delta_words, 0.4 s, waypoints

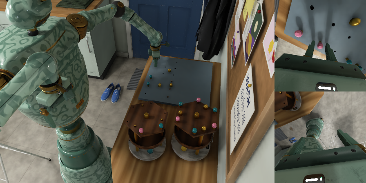R -291 597 503, 0 100 0, -41 0 -91, 110. L 77 975 1234, 0 100 0, 8 0 -100, 34. Base. Camera 1016, -4 71 70, 100 5 0

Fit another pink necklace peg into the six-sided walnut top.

R right 0 L right 0 tipaway 0 close 33 B500500500
